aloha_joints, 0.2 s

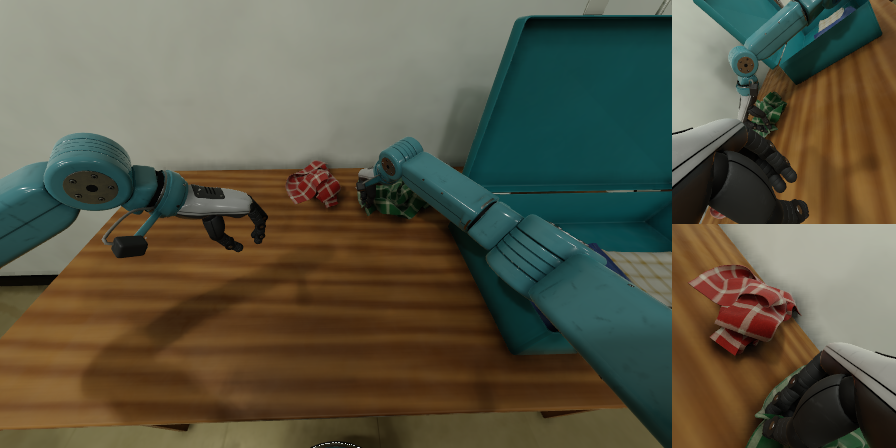R joints 82 10 -61 52 45 -59 21, 731 -88 32, 0 0 -100, 96 29 0, 0, tips 15 35 125, 21 49 125, 4 49 125. L joints 74 58 -53 123 81 -66 3, 488 164 143, 5 -7 -100, -56 83 -9, 20, tips 15 -29 124, 21 -64 125, 4 -64 125. Torso joints 184. Base. Head 0 46. Camera 204 0 478, 70 0 -72, 0 -100 0
[1.294, 1.020, -0.916, 2.149, 1.416, -1.144, 0.048, 0.21, 0.015, -0.029, 0.124, 0.021, -0.064, 0.125, 0.004, -0.064, 0.125, 1.430, 0.179, -1.061, 0.905, 0.782, -1.038, 0.363, 0.00, 0.015, 0.035, 0.125, 0.021, 0.049, 0.125, 0.004, 0.049, 0.125, 0.184, 0.000, 0.000, 0.000, 0.000, 0.797]

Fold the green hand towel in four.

[1.293, 1.020, -0.917, 2.149, 1.416, -1.143, 0.048, 0.22, 0.015, -0.029, 0.124, 0.021, -0.065, 0.125, 0.004, -0.065, 0.125, 1.439, 0.212, -1.052, 0.993, 0.783, -1.099, 0.393, 0.00, 0.016, 0.047, 0.121, 0.020, 0.043, 0.123, 0.004, 0.046, 0.123, 0.184, 0.000, 0.000, 0.000, 0.000, 0.796]
